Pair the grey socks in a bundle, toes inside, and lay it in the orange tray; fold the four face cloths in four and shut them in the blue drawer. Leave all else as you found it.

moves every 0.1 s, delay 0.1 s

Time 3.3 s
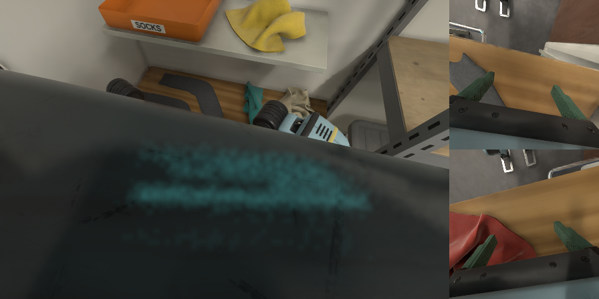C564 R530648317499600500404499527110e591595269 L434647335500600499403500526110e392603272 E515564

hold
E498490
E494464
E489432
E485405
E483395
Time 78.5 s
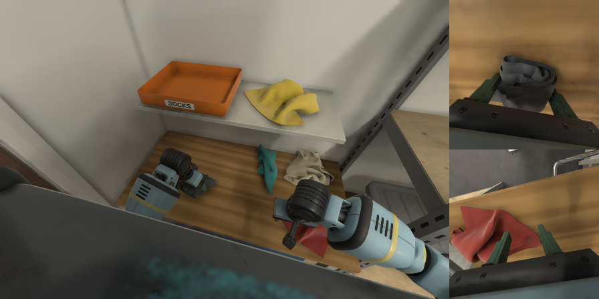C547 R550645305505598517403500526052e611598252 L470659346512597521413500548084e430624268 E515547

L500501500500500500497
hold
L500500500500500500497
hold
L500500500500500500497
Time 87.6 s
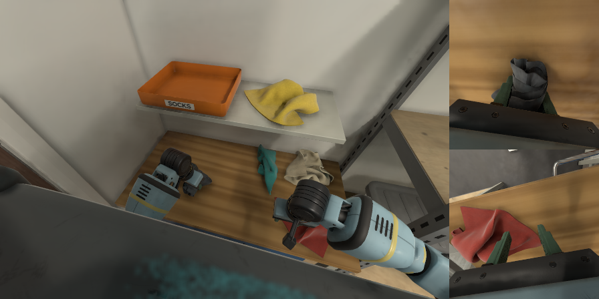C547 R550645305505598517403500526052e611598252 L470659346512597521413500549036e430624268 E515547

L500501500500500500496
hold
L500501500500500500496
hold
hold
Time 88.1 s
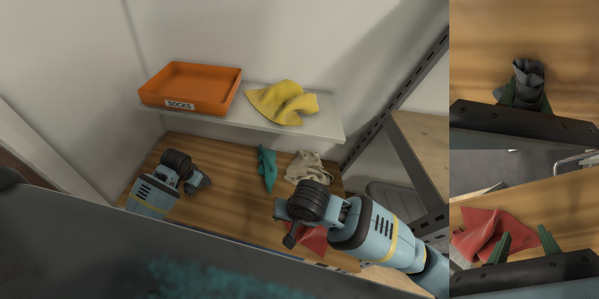C547 R550645305505598517403500526052e611598252 L470659346512597522413500549030e430624268 E515547

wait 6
L500498500
L500495500
L499492501
L500488501
L500486500
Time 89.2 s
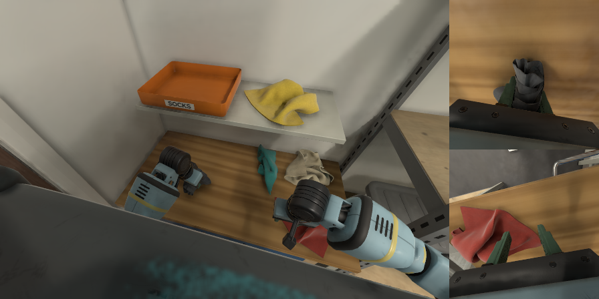C547 R550645305505598517403500526052e611598252 L470656346512597521413500549030e430624269 E515547

L500485500
L500484501502499498500
L501484502505499497500
L501485502506499497500
L501485503507499496500
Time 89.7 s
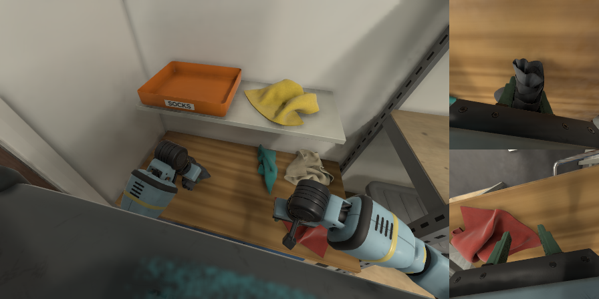C547 R550645305505598517403500526052e611598252 L470647347515595527412500548030e430624269 E515547

L501486503506500496500
L501488502505500497500
L501492502
L500495501502499499500
hold
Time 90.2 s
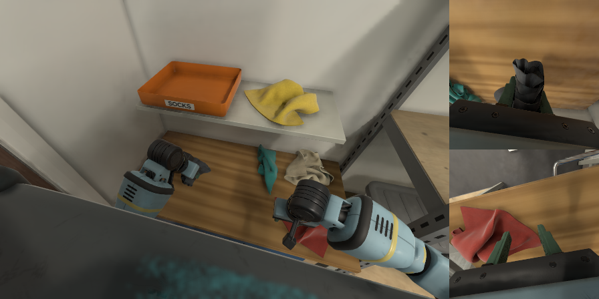C547 R550645305505598517403500526052e611598252 L471642348519592535412500547030e429624267 E515547

hold
hold
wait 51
B498500500
B496500500
B495500500
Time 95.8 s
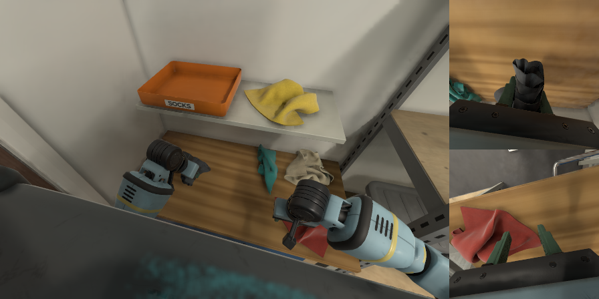C547 R550645305505598517403500526052e611598252 L471642348519592536412500547030e429624267 E515547

B494500500
B493500500
B493500500
B492500500
B491500500
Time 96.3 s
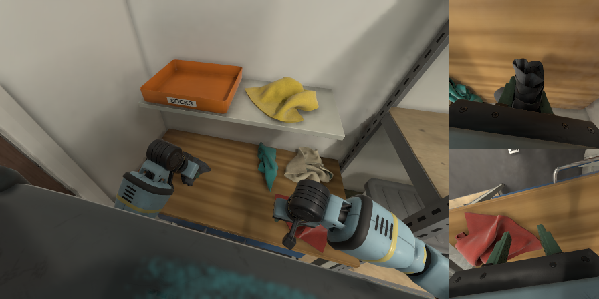C547 R550645305505598517403500526052e611598252 L471642348519591536412500547030e429624267 E515547

B490500500
B490500500
B489500500
B489500500
B490500500
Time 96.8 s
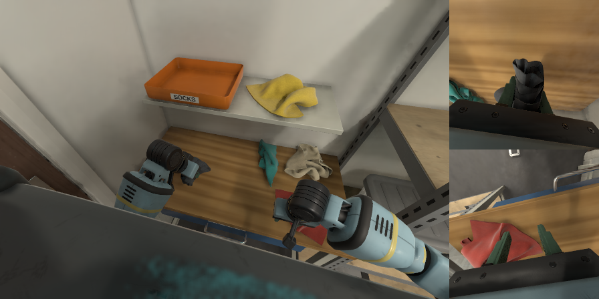C547 R550645305505598517403500526052e611598252 L471642348519591536412500547030e429624267 E515547

B491500500
B491500500
B492500500
B493500500
B494500500
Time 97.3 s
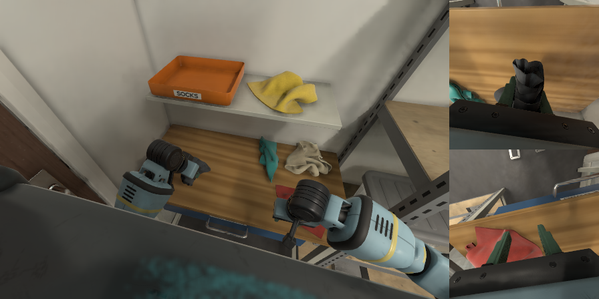C547 R550645305505598517403500526052e611598252 L471642348519591536412500547030e429624267 E515547

B495500500
B496500500
B497500500
hold
B499500500
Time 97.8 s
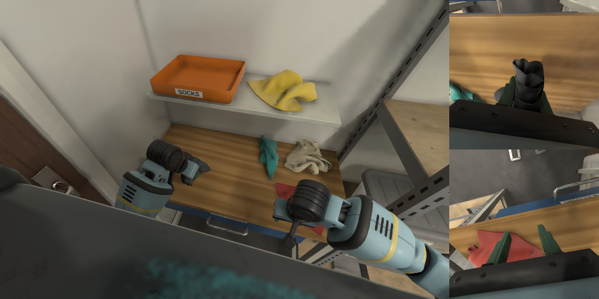C547 R550645305505598517403500526052e611598252 L471642348519591536412500547030e429624267 E515547

B498500500
hold
hold
hold
hold
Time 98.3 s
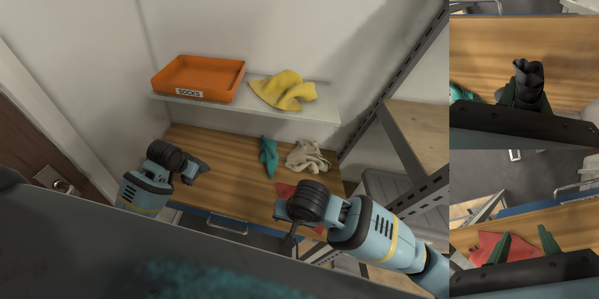C547 R550645305505598517403500526052e611598252 L471642348519591536412500547030e429624267 E515547

hold
hold
hold
hold
hold
L500494500501500499496
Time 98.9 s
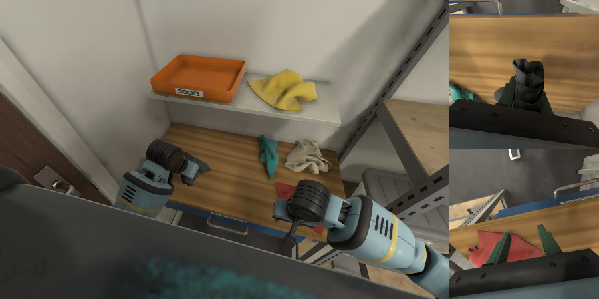C547 R550645305505598517403500526052e611598252 L471642348519591536412500547030e429624267 E515547

L500487501503499498500
L501480503506499497500
L502473503507499497497
L501468503508498496500
L501465505510498495500
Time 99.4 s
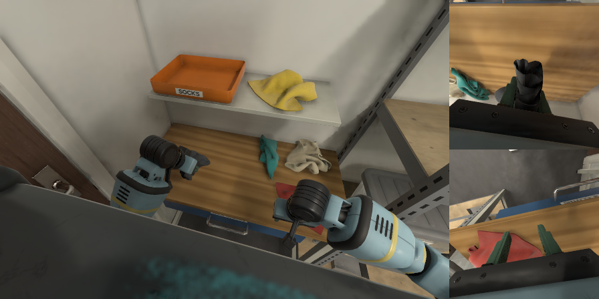C547 R550645305505598517403500526052e611598252 L471629349523586546411500545026e429624267 E515547

L502464505510498495500
L502463505509498495500
L502463505509498496500
L501464505509498496500
L501464505508498496500
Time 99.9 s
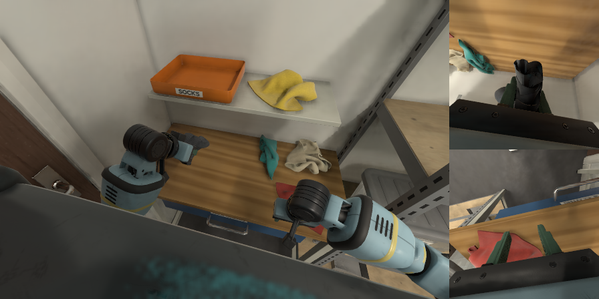C547 R550645305505598517403500526052e611598252 L472609352528574561409500542026e430623271 E515547

L501464506508498496500
L501463506508498497500
L502463506507498497500
L502463507507498497500
L502465507507498497500
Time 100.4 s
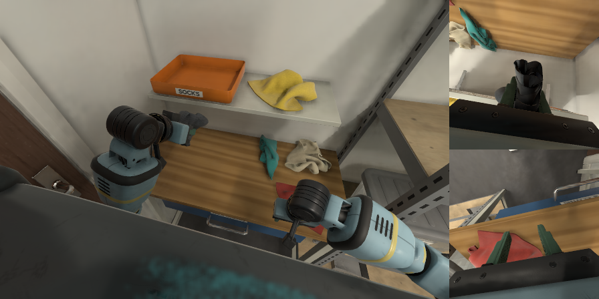C547 R550645305505598517403500526052e611598252 L473589356530562572408500538026e434619281 E515547

L502465507507498497500e511490518
L502465508507497497500e512488520
L502463509e512483528
L502463510502498499500
L502459513
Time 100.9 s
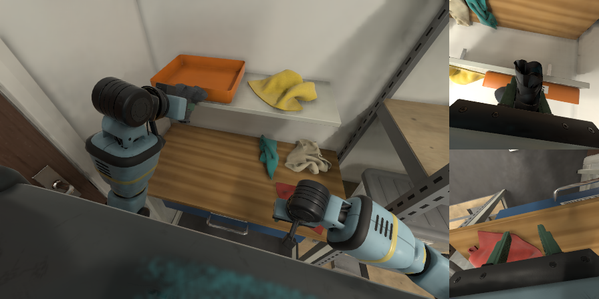C547 R550645305505598517403500526052e611598252 L474568360529554579406500535026e440610295 E515547

L502460514500498500500
L502462515500498500500
L502466517
L503473518501498500500
L503481520
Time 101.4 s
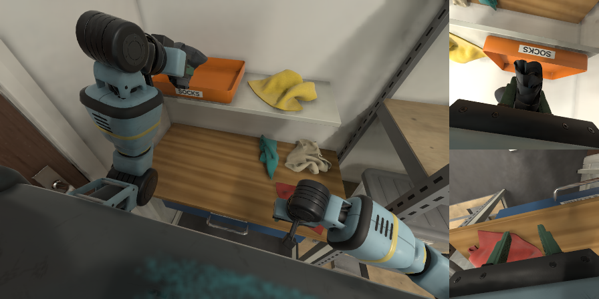C547 R550645305505598517403500526052e611598252 L475549369527554580405500532026e445593311 E515547

L504491523497498500500
L504498526494498501500
L505502530492498503500
L505503534491498503500
L505503536491498503500
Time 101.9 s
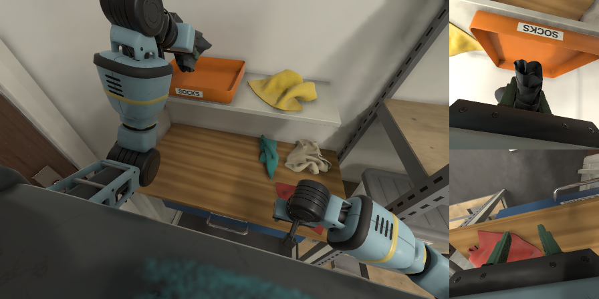C547 R550645305505598517403500526052e611598252 L478548385522564574404500529026e448582317 E515547

L505504536491498503500
L505505532491498503500
L504508527490498503500
L504516523489499503500
L504524520488499503500
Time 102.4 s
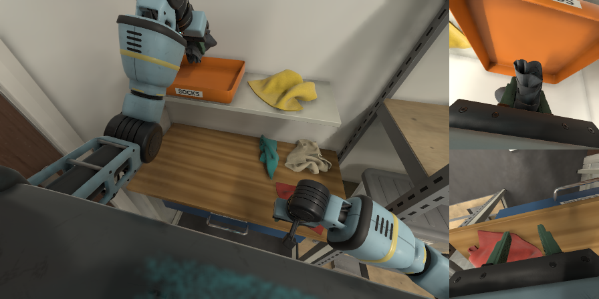C547 R550645305505598517403500526052e611598252 L480553402516578560403500526026e452567323 E515547

L503528516489500503500
L502527512491500502500
L501521508494500502500
L501513504497500501500
L500507501498500500500
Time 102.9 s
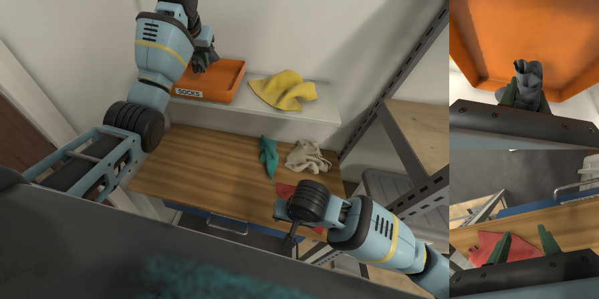C547 R550645305505598517403500526052e611598252 L481565408513587547403500526026e454563323 E515547

hold
hold
L500502501
L500504501498499501500
L500506500497499501500
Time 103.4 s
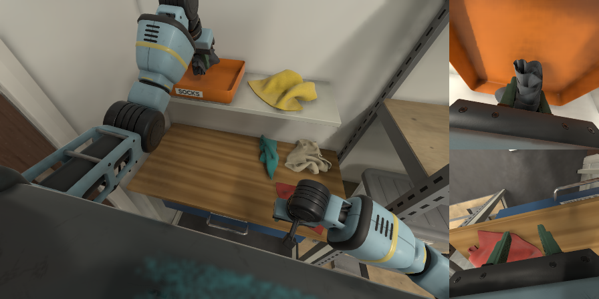C547 R550645305505598517403500526052e611598252 L481567408512588545403500526026e454562324 E515547

L500507499496500501500
L499510499495500501500
L499510499495500501500
L499510499495500502500
L500510499495500502500
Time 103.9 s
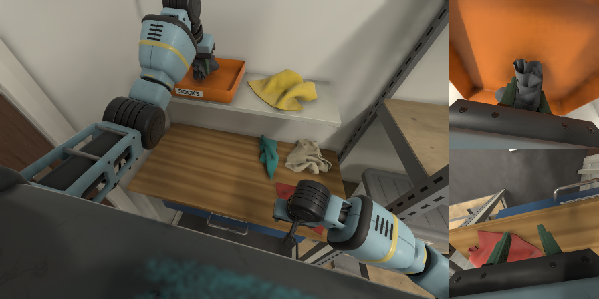C547 R550645305505598517403500526052e611598252 L481572407510592537403500526026e455560324 E515547

L500510500496500501500
L499508500496500501500
L499505500
L500503500498500500500
hold
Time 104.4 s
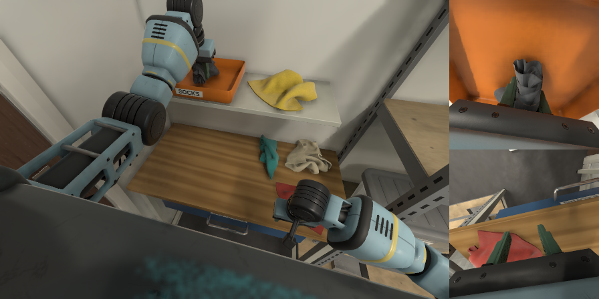C547 R550645305505598517403500526052e611598252 L481575407509595531404500526026e455557324 E515547

hold
hold
L500501500500500500540
L500501500500500501540
L500500500500499500540
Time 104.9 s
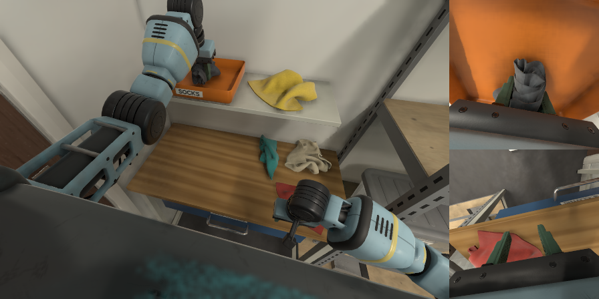C547 R550645305505598517403500526052e611598252 L481576407508595531404500526050e455557324 E515547

L500499500500499500540
L500500500500500500540
L500500500500500500531
hold
hold
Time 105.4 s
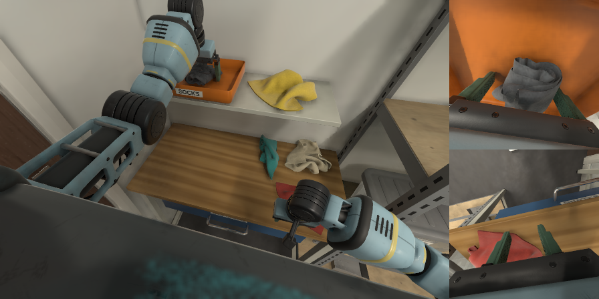C547 R550645305505598517403500526052e611598252 L481576407508595531403500526110e456557324 E515547

hold
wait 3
Re496507496
Re488518488
R499500500e481526483
R499500500e478527482
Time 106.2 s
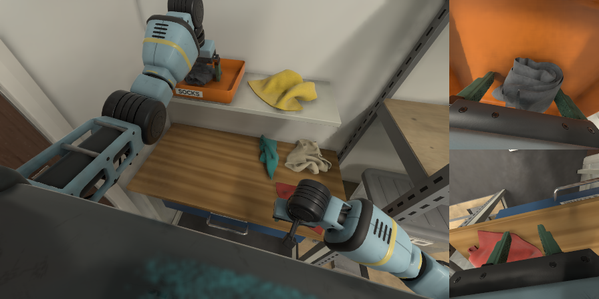C547 R550645305505598517403500526052e607605248 L481575407508595531403500526110e456557324 E515547

Re475527482
Re473525482
Re471522483
Re469520484
R499500500e467519485
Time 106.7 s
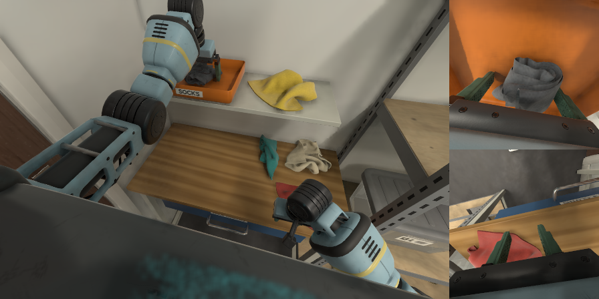C547 R550645305504598517403500526052e592618238 L481576407508595531403500525110e456557324 E515547

Re465517486
Re465514487
Re476508492
hold
hold
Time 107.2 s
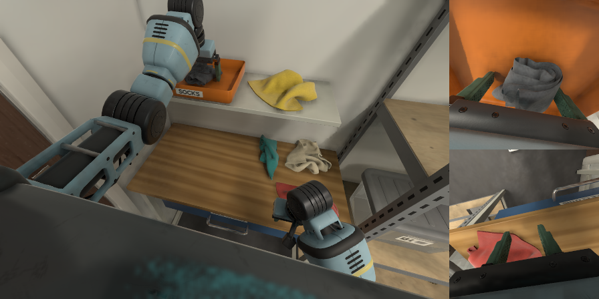C547 R550645305504598517403500526052e578624233 L481576407508595531403500526110e456557324 E515547

R500496502502499499500 L500498500501500500500
R499491505504498499500 L499494500502500500500
R498486508507498498500 L498490500502500499500
R497482510510497498500 L498487500503501499500
R497478512511496498500 L498485500504501499500
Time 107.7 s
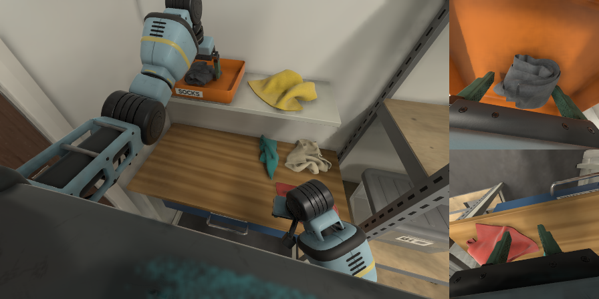C547 R549639308506596527403500522052e579623234 L480571407509593535403500526110e455557324 E515547

R497476513512496497500 L499483499504500499500
R496475514513496497500 L499482499505499499500
R496475514513496498500 L499483499505500498500
R496474514513496498500 L500483499505500498500
R496475513512495497500 L500483498505500499500
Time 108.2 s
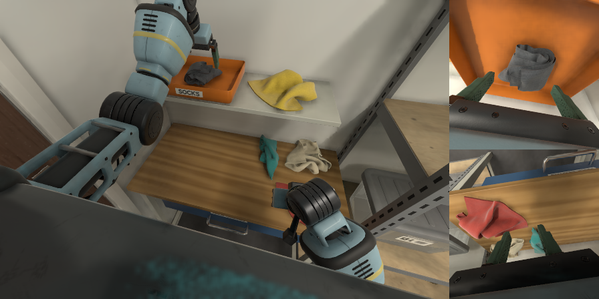C547 R547625316508586550401500515052e581622237 L480562407512589543403500526110e454558324 E515547

R497478511511496497500 L500485498505500499500
R498482510510497498500 L500488498504500499500
R498486507507498499500 L500491499503500499500
R498490505504498499500 L500493499502500499500
hold
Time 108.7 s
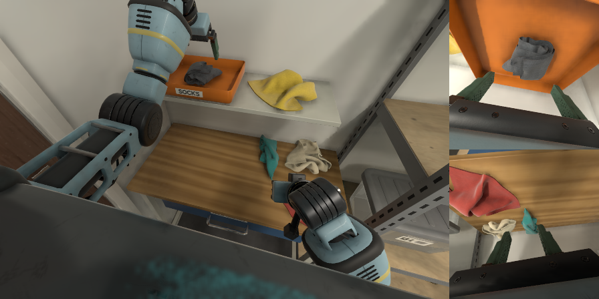C547 R546616320508577563400502509052e583620240 L480556406513586549403500526110e453559324 E515547

R500499501501500500500
hold
hold
R500494502501499499493 L502498499501500500493
R499486505502498498500 L504497498
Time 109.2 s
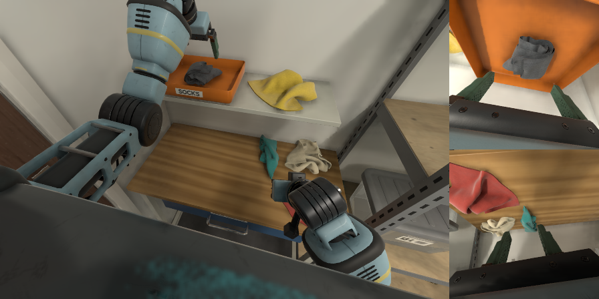C547 R546615321508576564400503509047e583620241 L480555406513586550403500526104e453559324 E515547

R498476509504497497493 L508497497501499500493
R498468512506496496500 L510496496
R498463514507495495500 L512495495501499500493
R497462514507495494500 L513495495502498500500
R498462515507495494500 L514496495502498499493
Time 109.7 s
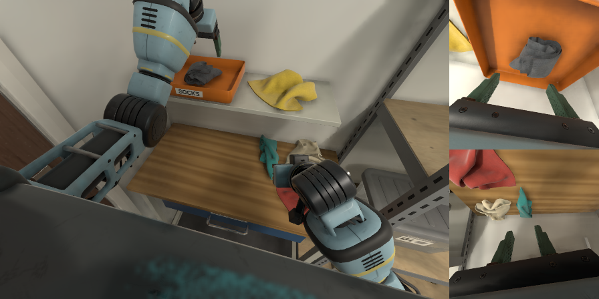C547 R545597327508568573401510502040e583614253 L486553404512584552403500523090e457559324 E515547

R499464515508495494500 L514497496
R499466515508495495500e507483520 L514497496501499500493
R500468515507494494500 L514498496502498500500
R501471515504492493500 L515499496502498500493
R501473514501491492500 L516500496501498500500
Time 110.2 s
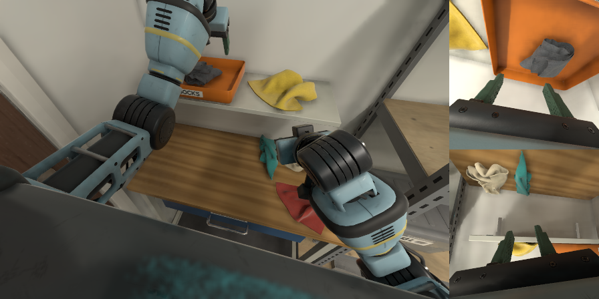C547 R545579336506558581403522492040e585605264 L494552402511583555402500521069e461559323 E515547

R502473514499491491500 L516500497500498499493
R502473514497490490500 L516501497501498499500
R502475514496489489500 L517501497501498500493
R502475514496489489500 L517501498
R502477513497490490500 L517501498501498500493
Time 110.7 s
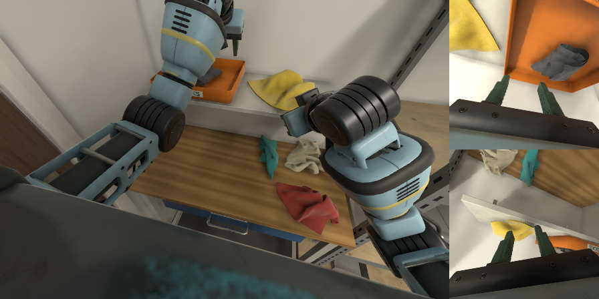C547 R546565343502561579413540472040e588590276 L503552400510582556401500517055e467558321 E515547

R502479513497490490500 L516503498
R503483513497489490500 L516503498501498500493
R503486513497489490500 L515502499501498500500
R503491513496489490500 L514503499501498500500
R503495512496489492500 L513503499501498499500
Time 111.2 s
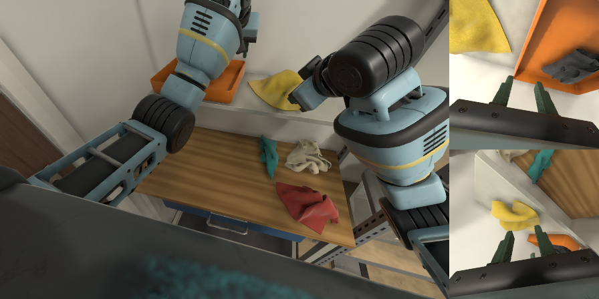C547 R547556351498566575430553452040e591578282 L511553399507581558401500513041e472557319 E515547

R502498510495489497500 L511503499500499499500
R501500509493488501500 L511504499499499499500
R501501509492488503500 L511504500
R502502509491488503500 L510504500499499499500
R502503509491488503500 L510504499
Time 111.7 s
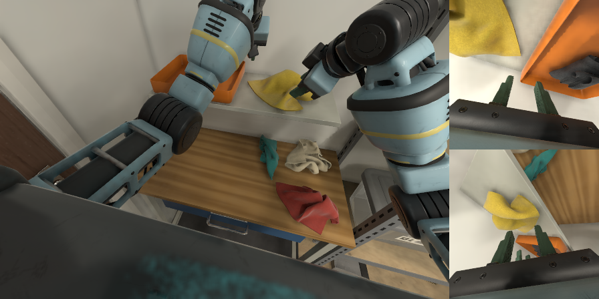C547 R548556356482575563443545431040e592573284 L517556399507582557401501511041e476556318 E515547

R501502508492488503500e505488503 L510505499499499499500
R502503507492488503500e509485502 L509507500
R504504507492488503500e505486502 L509506501499499499500
R503504507492487504500 L509506501
R503504506492487504500 L508507500499499500500
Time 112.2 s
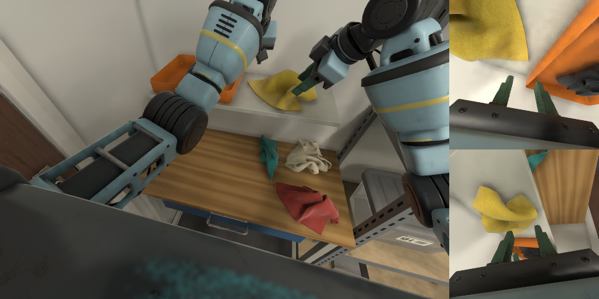C547 R549558360464582545460530413040e593565285 L523559399508583556400503509041e479554317 E515547

R503507506491488503500 L507509500499498499500
R504506506492488503500 L506507501
R505507505492488503500 L506508502499499499500
R505508504492488502500 L506508501
R504508504493490502500 L505507501
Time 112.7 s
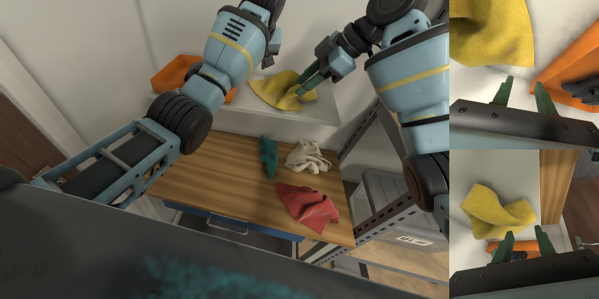C547 R551561363451585521481513403040e590557289 L526563399507583555400505506041e481553315 E515547

R504508503494492502500 L503507501499499500500
R503507502495494502500 L502505501
R502504501497496501500 L501502501
R501502500499498500500 L501501500500500499500
hold
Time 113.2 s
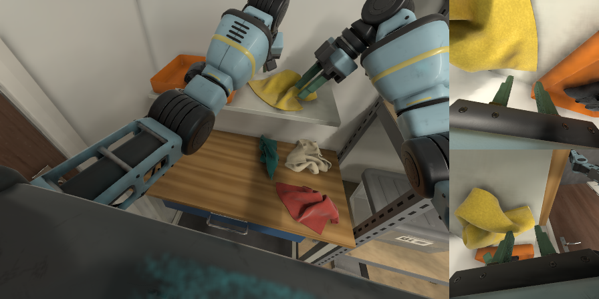C547 R552564364447585509491505400040e586552290 L527566400507584554400505505041e481553315 E515547

L500500500
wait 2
R499502500500499500500 L499502501500499500500
R498504500 L499504501500498500500
R497508500500498499500 L499507502500496500500
R497510500501498498500 L499509502500495499500
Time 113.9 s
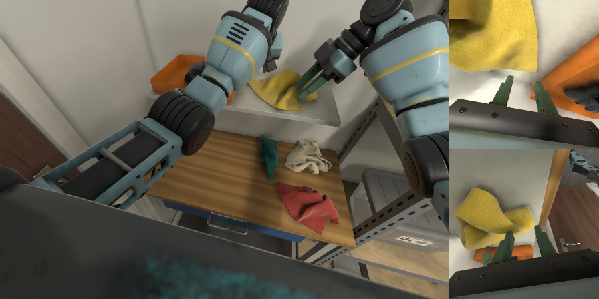C547 R552566364447585508493505400040e586553290 L527567400506584554400505503041e482553315 E515547

R497512500501498498500 L499511502500494499500
R498513500501497498500 L499513502500494499500
R498513500501497499500 L500513501500495499500
R499513500501498499500 L500513500500496499500
R500512500 L500511500
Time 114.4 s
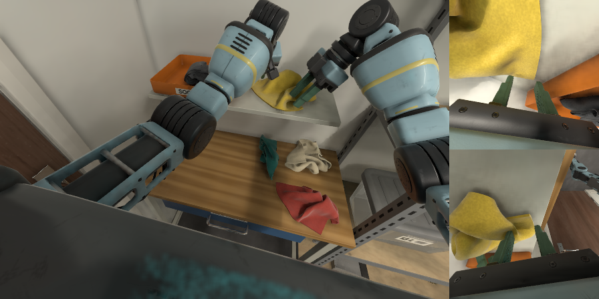C547 R550573364450586507498507400040e586557290 L527574401502584554401507493041e482556314 E515547

R500509500 L500509500
R500507500 L500507500
R500507500499500500500 L500505500
R500507500 L500503501
hold
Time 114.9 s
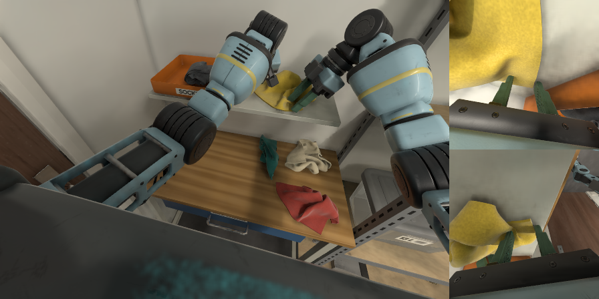C547 R551575365450586508498508400041e586559290 L527577401502584555401508492041e482559314 E515547

hold
hold
R500505500
R500503500
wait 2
R500503501499500500497 L500502501500500500497
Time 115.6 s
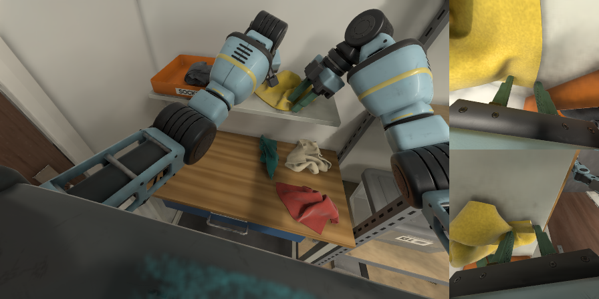C547 R551575364450586508498508400041e586559290 L527577401502584555401507492041e482559314 E515547

R500503501499500500508 L501502501
R500504501499500500497 L502502501500500499497
R500504502
R500504502499500499497 L502502501499500499497
R500504502
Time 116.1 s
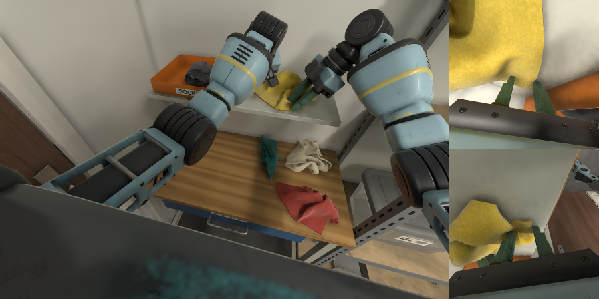C547 R551575365450586509499509400032e586558290 L527577401502584555401508491034e482559314 E515547

R500504502500500500497 L503502501500500499497
hold
R501504502499500500497 L503502501500500499497
L503502501
R500504502500500499497 L503502501500500500497
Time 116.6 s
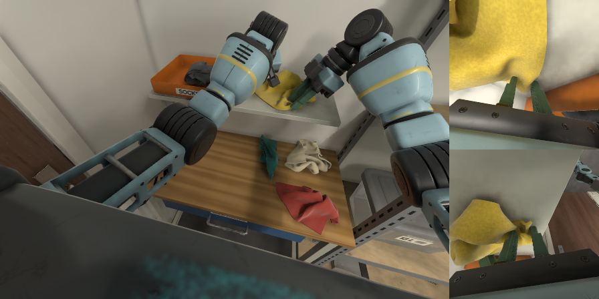C547 R551575366450586509499510400026e586558290 L528577401503583555401510491028e483559314 E515547

R501504503
R501504502500501500497 L503502501500500499497
R500504502
R500504502499500500497 L502502501499501499497
R501504503 L502502501
